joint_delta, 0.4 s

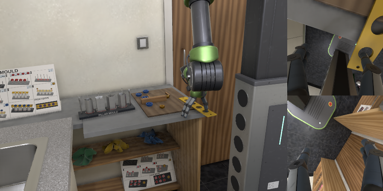R joints -37 -42 129 -4 -109 -2, 178 -160 904, 26 16 -95, 72 62 31, 126, tips 0 -75 146, 12 74 147, -12 74 147. L joints -12 -38 124 29 -71 113, 227 153 887, -4 13 -99, 29 -95 -14, 126, tips 0 75 146, 12 -74 146, -12 -74 147. Torso joints 757. Base. Camera -814 583 1384, 93 -14 -33, -17 -98 -6

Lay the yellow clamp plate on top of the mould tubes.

Rt500500500i500500500m500500500 L498503499499499502500t500498500i500502500m500502500 B500500500
